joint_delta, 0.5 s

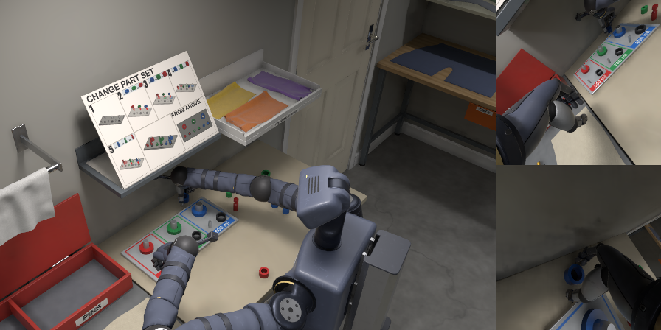R joints 73 13 -65 35 26 -85 86, 740 -294 20, 0 0 -100, 41 -91 0, 62, tips 15 8 124, 24 85 126, 6 85 125, -10 40 66, -21 39 59. L joints 117 57 -107 130 76 -61 54, 460 150 188, 0 0 -100, -91 42 0, 21, tips 16 -29 124, 21 -65 125, 4 -64 125, -13 -65 122, -27 -67 109. Torso joints 619. Base. Camera -209 986 1431, 36 -70 -62, -87 -49 4

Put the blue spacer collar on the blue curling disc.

R500499500498499501500490t500504500i500496500m500495500r500500500l500500500 L500500500500500500500501t500500500m500499500l500499499 B500500500
